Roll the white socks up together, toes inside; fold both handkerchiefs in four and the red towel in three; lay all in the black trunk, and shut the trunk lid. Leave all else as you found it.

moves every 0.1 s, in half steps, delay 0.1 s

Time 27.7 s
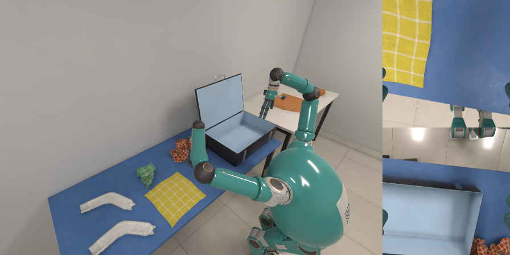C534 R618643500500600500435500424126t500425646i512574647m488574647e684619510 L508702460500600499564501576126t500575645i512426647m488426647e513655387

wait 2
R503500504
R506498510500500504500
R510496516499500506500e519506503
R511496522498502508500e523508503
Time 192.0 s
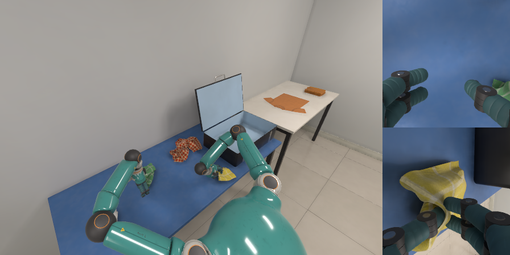C534 R544740461557567547551426544000t500493645i512505647m488505647e563657463 L432704403500600500435500576040t500529646i512472647m488472646e424652329

R464544470
R479528480
hold
R500500500
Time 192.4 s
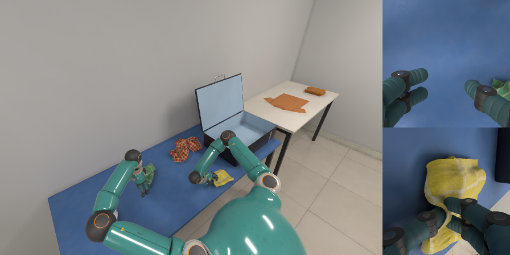C534 R536748455557567548551425543000t500493645i512505647m488505647e552664460 L432704403500600500435500576040t500529646i512472647m488472646e424651329

hold
hold
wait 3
R499498502
hold
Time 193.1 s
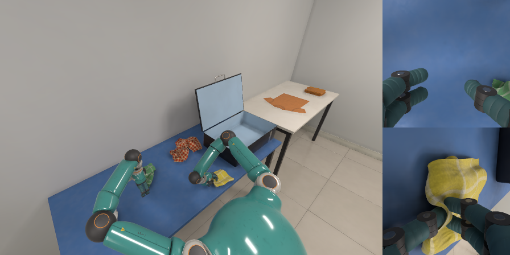C534 R536748455557567548551426543000t500493645i512505647m488505647e552664460 L432704403500600500435500576040t500529646i512472647m488472646e424651329

R500500500
hold
Rt500529481i500477487m500477487
Rt500514491i500490494m500490494
Rt500496499i500506499m500506499
Rt500489500i500512500m500511500
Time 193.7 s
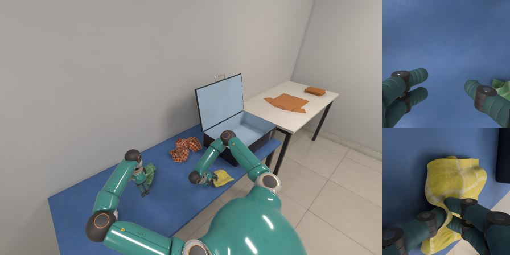C534 R536748455557567548551426543000t500493645i512505646m488506646e552664460 L432704403500600500435500576040t500529646i512472647m488472646e424651329

Rt500488501i500513500m500512500
Ri500508501m500508501
Rt500497501
Rm500500501
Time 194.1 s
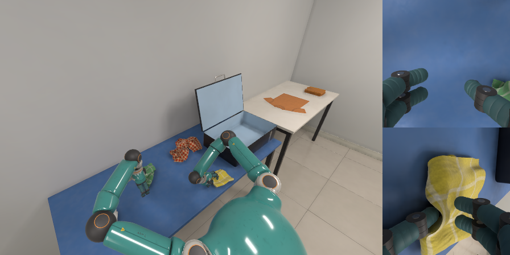C534 R536748455557567548551426543017t500483645i512517646m488517646e552664460 L432704403500600500435500576040t500529646i512472647m488472646e424651329

R494498495495500504500t500494501i500504500m500504500
R481492485488500514500t500492501
R476482481482500522500t500488500i500507500m500507500
R481470484480500526500t500489500
